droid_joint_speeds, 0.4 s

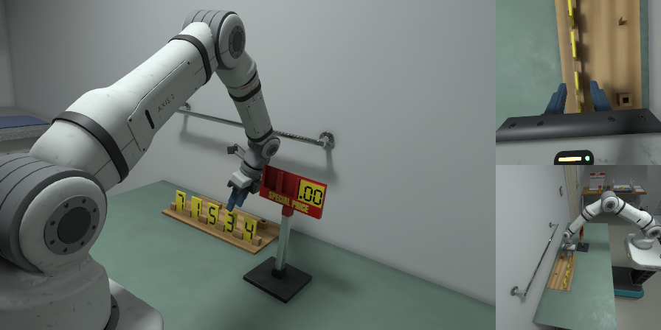R joints -6 53 83 -152 -45 -104, 681 145 108, 0 34 -94, 100 -1 0, 39. Torso joints 580. Base. Camera -117 -381 540, 81 50 -30, 55 -83 10

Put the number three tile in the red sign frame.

[-0.03, 0.09, 0.00, 0.05, 0.09, -0.03, 0.82, 0.000, 0.000, 0.000, 0.000]
